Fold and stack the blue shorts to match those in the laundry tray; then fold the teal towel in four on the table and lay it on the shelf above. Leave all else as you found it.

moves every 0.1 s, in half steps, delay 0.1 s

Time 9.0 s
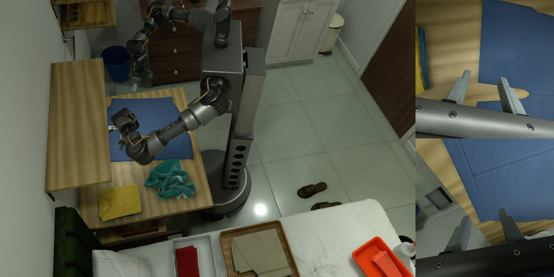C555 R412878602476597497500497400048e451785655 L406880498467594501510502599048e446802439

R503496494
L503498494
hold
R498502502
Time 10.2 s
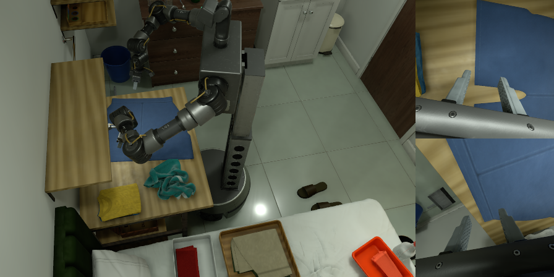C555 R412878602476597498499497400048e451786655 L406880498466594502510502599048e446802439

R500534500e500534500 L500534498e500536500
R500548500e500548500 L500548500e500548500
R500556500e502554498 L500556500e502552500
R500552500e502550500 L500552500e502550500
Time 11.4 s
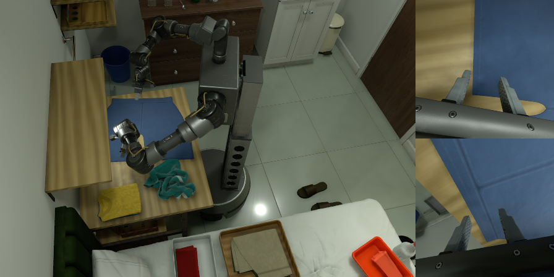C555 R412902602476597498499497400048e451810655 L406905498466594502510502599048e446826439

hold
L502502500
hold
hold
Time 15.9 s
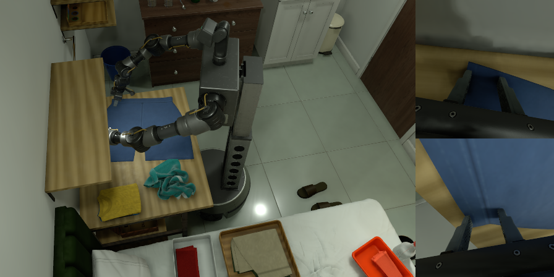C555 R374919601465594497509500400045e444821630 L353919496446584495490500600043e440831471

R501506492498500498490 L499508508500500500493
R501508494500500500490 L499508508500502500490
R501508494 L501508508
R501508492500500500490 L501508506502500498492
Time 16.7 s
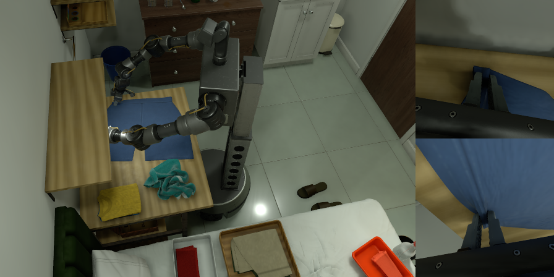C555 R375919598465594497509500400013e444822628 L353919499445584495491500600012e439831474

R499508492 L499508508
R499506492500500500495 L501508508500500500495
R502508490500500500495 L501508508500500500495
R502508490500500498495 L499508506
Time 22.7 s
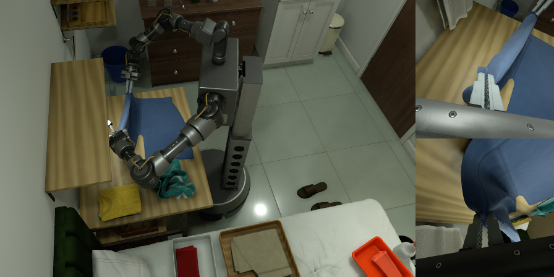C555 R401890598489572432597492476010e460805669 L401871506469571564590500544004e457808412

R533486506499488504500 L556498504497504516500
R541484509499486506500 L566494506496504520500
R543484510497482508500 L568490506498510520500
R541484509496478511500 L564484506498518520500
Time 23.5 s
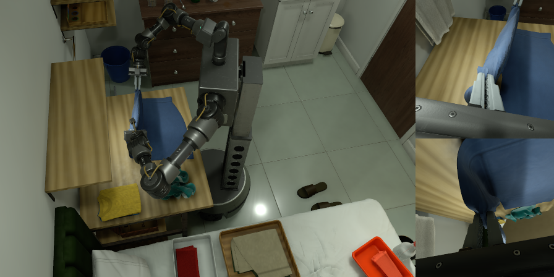C555 R415885601498568426600505502010e466802676 L423865508466564569594523524004e468809402

R537492507489470518500 L560474505499534514500e520480481
R537496507491472519500 L564484506502534513500
R541500508491472519500e510494510 L566490504504536509500
R543502508489472518500e507492507 L570492505505536507500
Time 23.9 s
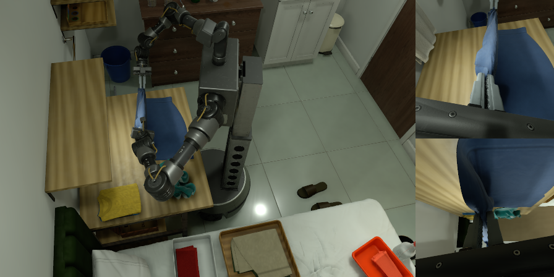C555 R423883602505562422596519521010e469802679 L436860508478561576595532502004e473806398

R546504506489472518500e509498508 L570494505505536507500
R546506506488472520500 L572496505503536509500
R543510508492472521500 L572502507502534513500
R543514508494474521500 L572512507501530514500
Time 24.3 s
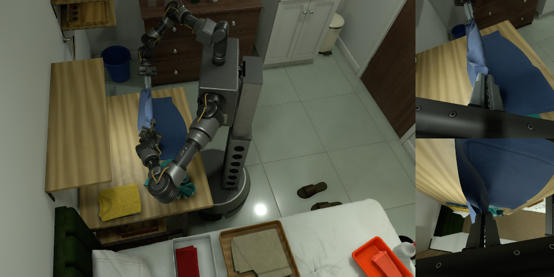C555 R432884603512557419586535538004e471801680 L451859509495558581590538479004e477805396

R540516505494476523500 L568524504501526516500
R540518503494478523500 L564534504501524518500
R536520502494478521500 L562542505501524518500
R534522504496480522500 L560544505501524518500
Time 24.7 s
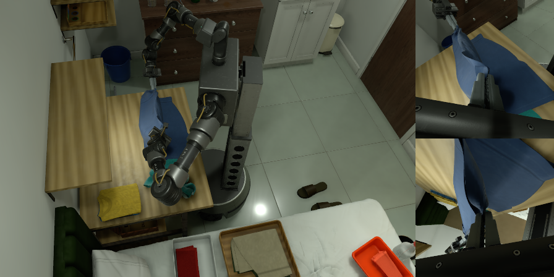C555 R441888604517556419571550549004e473802682 L464865510503557582579549464004e480809395

R532524504496480524500e511512506 L556546506500522522500
R534524504497480526500e511514506 L554548506500520524500
R532524504497480526500 L554552504497520526500
R530526503497482528500 L550554503497518528500
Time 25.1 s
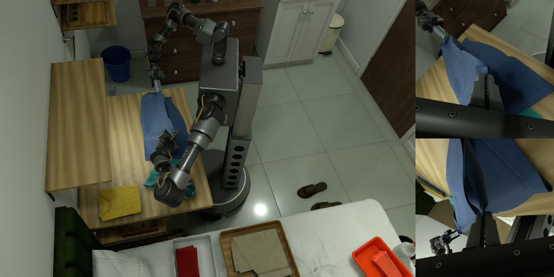C555 R448893604519558420552563558004e475804683 L477876512507557582562562451004e483817396

R530530503499482528500e519518509 L546558502495518528500
R528530503499482528500 L542558504495518528500
R522528504499484526500 L538560503495516528500e517538509
R520530502499486526500 L536564502495514530500e521538510
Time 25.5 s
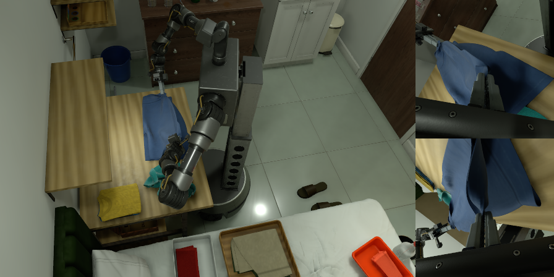C555 R453899605517560422533571562004e477807684 L485887512505560580544570444004e486823397

R518530501502488525500e513518504 L532564502495510528500e525542511
R516530501502490525500e521522508 L530564501493508527500
R510524502501492518500 L522552502494506521500
R506518503500494512500 L514536501495504515500
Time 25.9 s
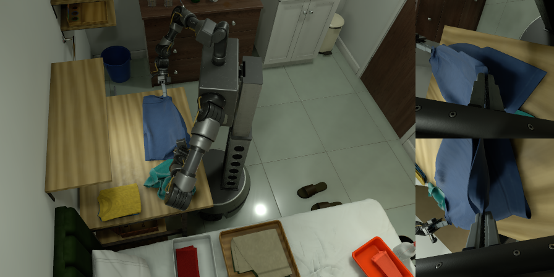C555 R457906605513563424514575565004e480811685 L492901513499564577525575438004e492833400

L506520499499502508500
R500502500502500502500
hold
hold
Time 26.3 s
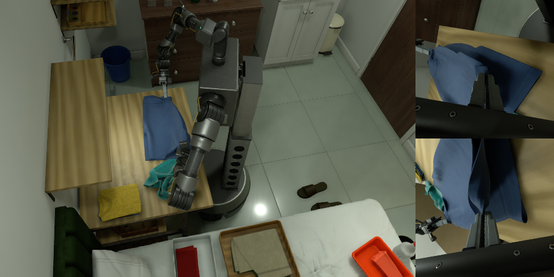C555 R457907605512564424511575565004e480812685 L493903513497564577522575438004e494835400

hold
hold
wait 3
R504506501499498504500 L505506497499502504500
R506512501499498508500 L509514496499502508500
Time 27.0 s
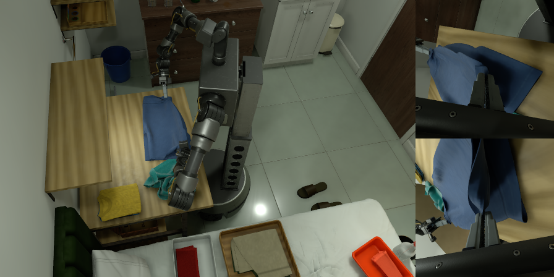C555 R457907605512564424511575565004e481812685 L493903513497564577522575438004e494835400

R510518502498498512500 L516524493498502510500
R510522502497496514500 L518532491498504512500
R512526502499494514500 L518536493498504512500
R508526501500496512500 L515536495498504512500
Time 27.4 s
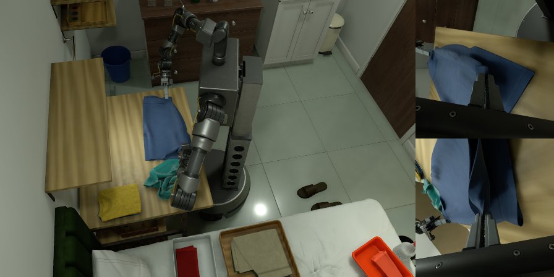C555 R459910605509564423504576564004e482814685 L495908511495565576516576437004e497837400

R506522503499496508500 L509530496499504508500
R504516503 L505522497499504504500
R502508500500498502500 L502510498
R500502500
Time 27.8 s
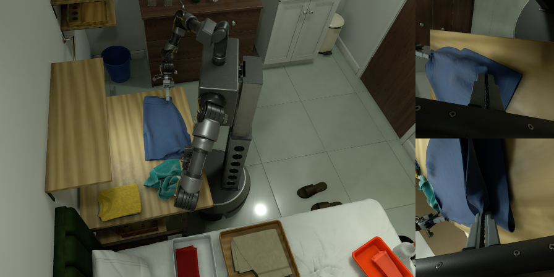C555 R460915606507564423498577564004e483817684 L497914511493564576509576436004e500840401

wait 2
L500500498
R500500500500500500522 L500500498500500500522
R500500500502500500500 L500502498
R500500500502502500500 L502502498
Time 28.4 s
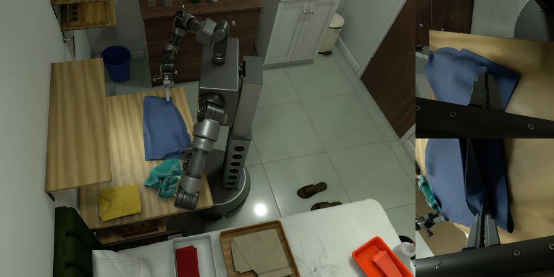C555 R460915606507564423497577564004e483817684 L498914511493564576509576436004e500840401

hold
R500498502 L500498498
R500498512 L500496488
R498496524502500500500 L502494476
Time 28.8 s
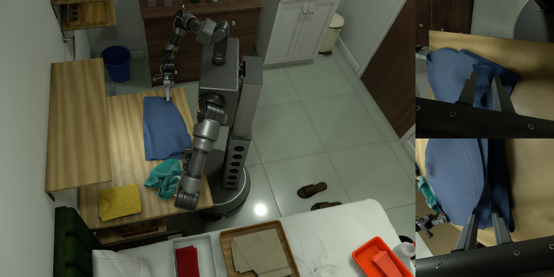C555 R460915606506564424498577564026e483817684 L498915510493565576509576436026e500840401

R497490538504500501500 L504490464498498500500
R496482544508500499500 L506482458492498499500
R496468546514502499500 L505468452487498496500
R496454546519504497500e528456527 L505454452483496493500
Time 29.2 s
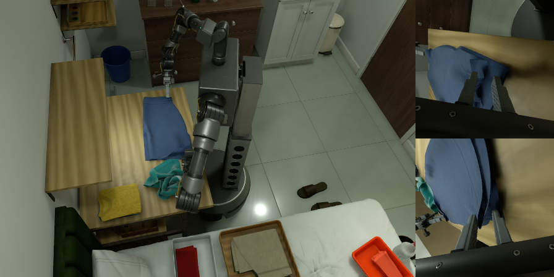C555 R460913613506566426498575566026e485813687 L499912504493566575510575434026e502834397

R497440540521506496500 L503442460479492492500
R496432532523508494500 L506434469479492492500
R496432522523510494500 L504440480481492491500
R499442514520512491500 L500464490489494492500
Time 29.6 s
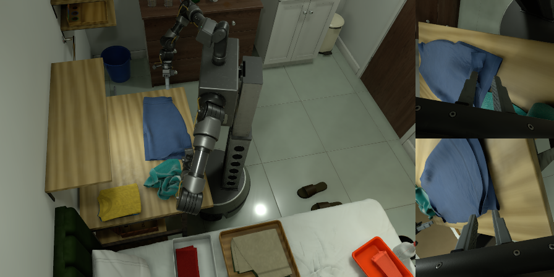C555 R459901621505577436503564577026e491803692 L499901495493576564516564425026e503823391

R499464508511508494500
R500486502505504497500
L502500500500500500500
hold
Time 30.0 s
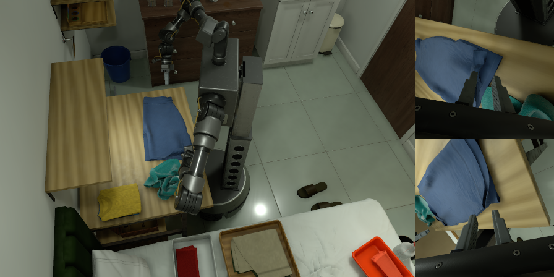C555 R459893623505582443510556582026e494797694 L499896494494580560521560423026e502820390

hold
B495500500
B483500500
L502500500 B467500500
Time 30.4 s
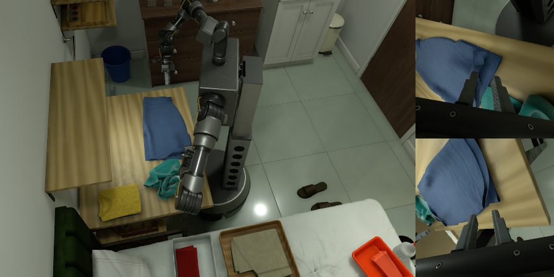C555 R459894623505582443510556582026e494797694 L500896494494580560521560423026e503820390

B455500499
B450500499
R504498501 B454500499
B464500500
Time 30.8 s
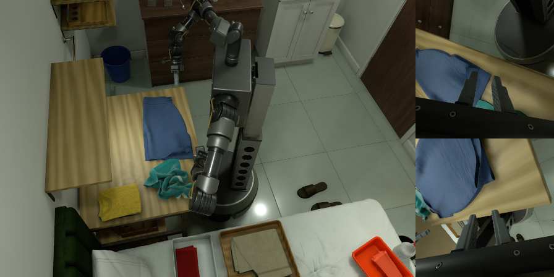C555 R477893622505582443510556582026e512798693 L518896493494580560520560423026e520820389

B480500500
hold
hold
hold
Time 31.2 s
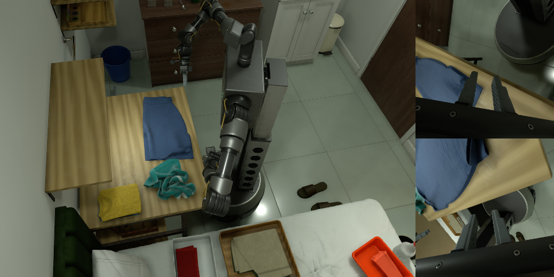C555 R487893622504582443510556582026e522798693 L527896493494580560520560423026e530820389

hold
hold
R501500492502498500500 L486500510498500500500
R499502484506498501504 L464504522496500499504
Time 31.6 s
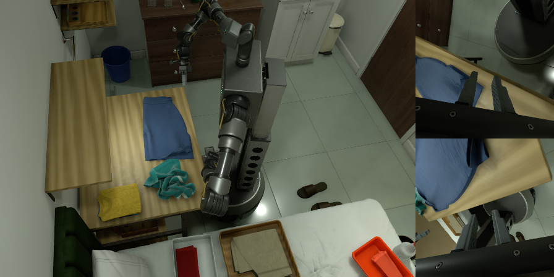C555 R487893622505582443510556582026e521798693 L527896493494580560521560423026e528821390

R497504473509496504500 L441506534496500499500
R498504467511496504507 L429508542494500499507
R501504462511496504500 L425506545492500499500
R502504458511494504500 L423506545492500499500
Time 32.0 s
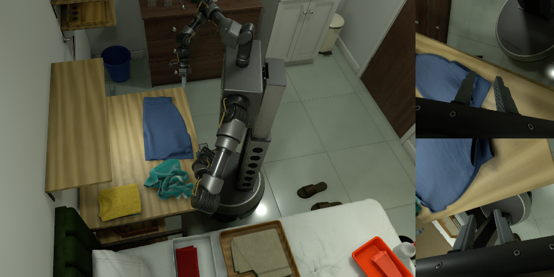C555 R486894616504586449507551586033e515798690 L515898500495582557521557421033e512827398

R500504453511494504500 L423506545492500499500
R501504451511494504505 L421506543492500499505e401496565
R501506449513496504500 L421504541490502500500e399486573
R501506447515496507503 L422504539486504501503
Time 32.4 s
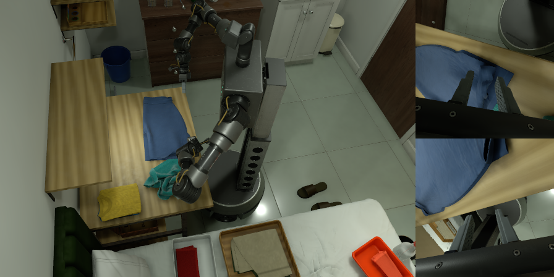C555 R486895608504589455503545589038e508800686 L501899508495584554521553418038e497828408

R500506443515498507500 L422504537484504501500
R503506438515498507503e425508433 L421504534482504501503
R504508434515498507500e419508420 L421504534482506501500
R504510434515496507503e419508408 L421504534484506501503
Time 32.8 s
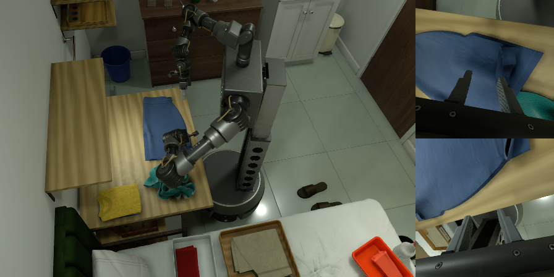C555 R486896596501594465499535594044e493802674 L485900516496590544519544412044e479823425

R502512431515496507500 L421504534484506501500
R503510429515496507503 L422502537482506501503
R504512432515498507500 L424504539482506501500
R504514432515498507503 L425506541482504501503
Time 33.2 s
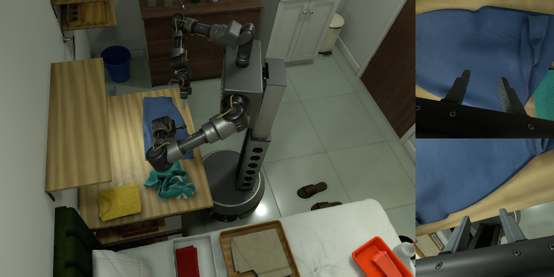C555 R486899582497597475495524597050e477804654 L469901523497594533514533407050e467818441

R504518434515498507500 L427510544480504498500
R502520433515498507503 L431514546480504496503
R501524437515498507500 L433520547481504494500
R501528437515498509503 L435526547479504494503
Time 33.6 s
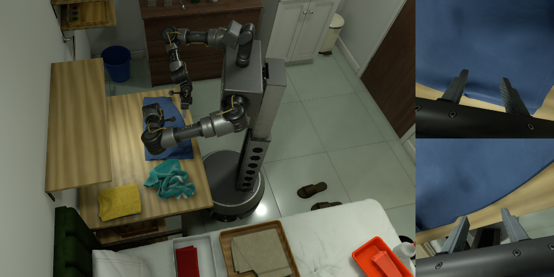C555 R487903566492599487493512599056e466808622 L452903534500598518511518402056e460814468

R501532437513498508500e496518377 L436530549479502494500
R502532442513498506500 L440530548480502496500
R500526455511498506500 L454524540484502497500
R502520468 L469518527488502500500
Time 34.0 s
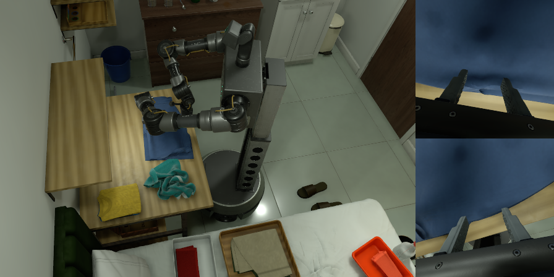C555 R487909555488599496491503600059e465811603 L441909543505600506510505401059e460814489

R501510484504500503500 L483510513
R501504494
hold
hold
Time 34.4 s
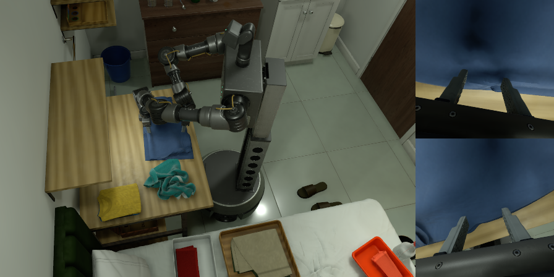C555 R487911551486599499491500600059e466813595 L437911547505600500509500400059e463814501

hold
R496512501 L498512502
R492524499 L498524502
R490530498 L498532500500500498500
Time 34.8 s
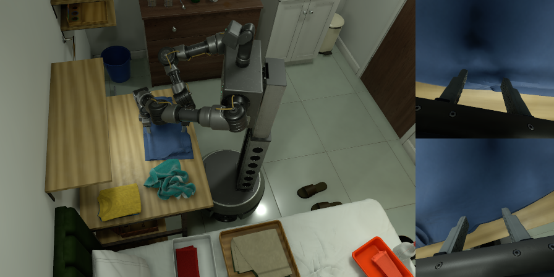C555 R487912551486599499491500600059e466814596 L436912547505600500509500400059e463815502

R490528498 L498530500
R494518499 L498518500
R498506500498498500500
hold
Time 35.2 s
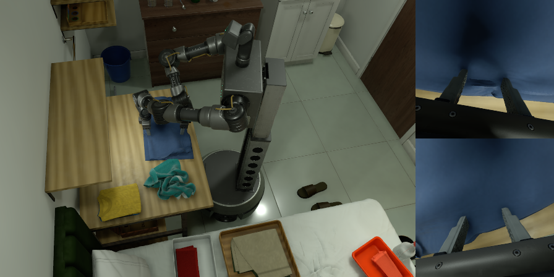C555 R485918551486599499491500600059e467818597 L436917547506600501509500400059e466819505

R500500500500500500500
hold
hold
L500502500
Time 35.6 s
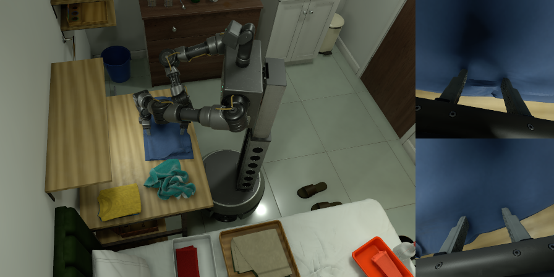C555 R485918551486599499491500600059e467818597 L436917547506600501509500400059e466818505

R500502500 L500504500
R500504500 L500506500
R500506500 L500508500
R500506500
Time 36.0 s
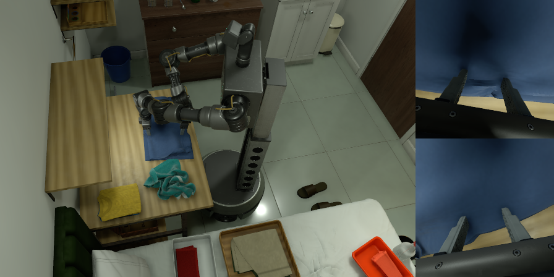C555 R485918551486599499491500600059e467818597 L436918547505600500509500400059e466819506

R498506500
R498506500 L500502500
R500506500 L500504500
hold
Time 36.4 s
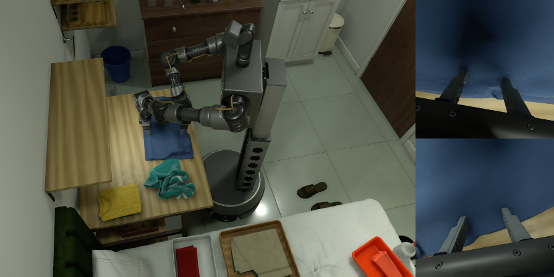C555 R485919551486599499491500600059e468819597 L436919547505600500509500400059e466819506

L500504500
R500504500 L500504500
hold
hold
R500504500500500500492 L500502500500500500493
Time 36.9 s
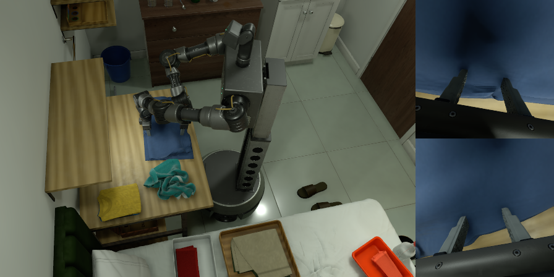C555 R485919551486599499491500600059e468819597 L436919547505600501509500400059e467820506

L500504500
L500506500500500500493
R500506500
hold
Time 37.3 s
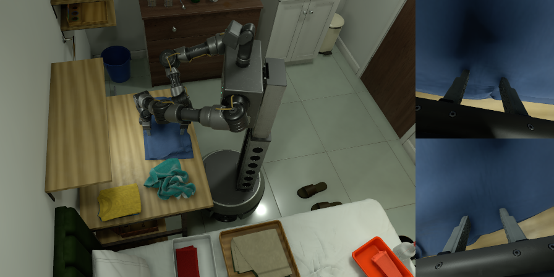C555 R485919551486599499491500600051e468819597 L436919547505600500509500400052e467820506

hold
R500504502500500500494 L500506500500500500492
hold
L500508498
R498506500
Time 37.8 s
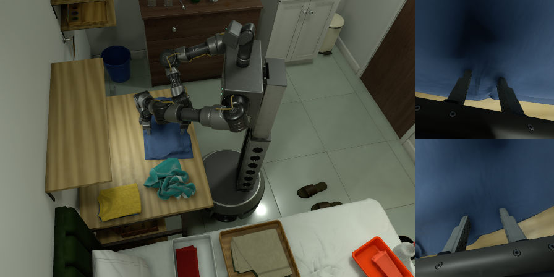C555 R485919551486599499491500600046e468819597 L436919547505600500509500400045e467820506

L500506498
hold
R500506500500500498492 L500506500500500498494
R500504500
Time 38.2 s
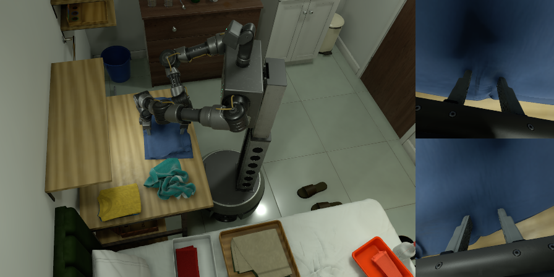C555 R485919551486599499491500600040e468819597 L436919547505600500509500400045e467820506

hold
hold
R500506502500500500493 L500508500500500500492
hold
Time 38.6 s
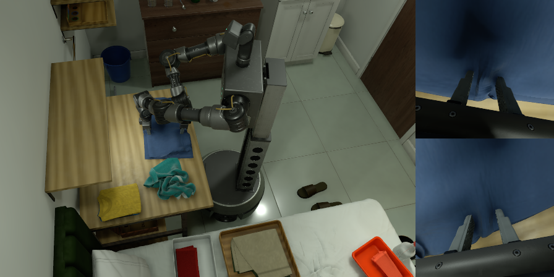C555 R485919551486599499491500600032e468819597 L436919547505600500509500400032e467820506

L502506500
hold
R498506500500500500493 L500508500500500500493
hold
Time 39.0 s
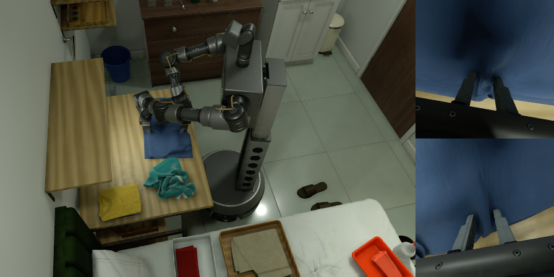C555 R485919551486599499491500600026e468819597 L436919547505600500509500400026e467820506

hold
L500506500
R500504502500500500492 L500506500502500498492
R500506502
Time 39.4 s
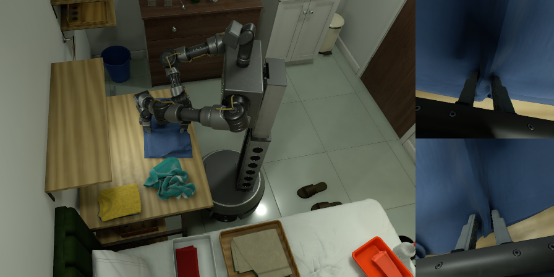C555 R485919551486599499490500600018e468819597 L436919546505600500509500400019e466820506

hold
hold
R500506500500500500494 L500508502500500500493
hold
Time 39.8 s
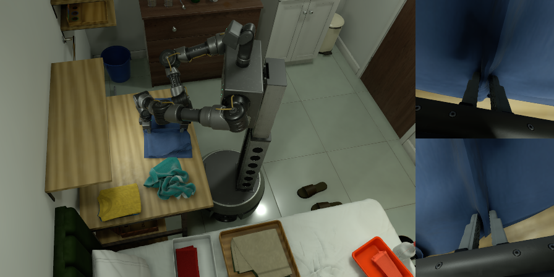C555 R485919551486599499491500600013e468819597 L436919546505600501509500400014e466820506

L502508500
hold
R500506500500500500494 L500506500500500500493
L500506500500500500493
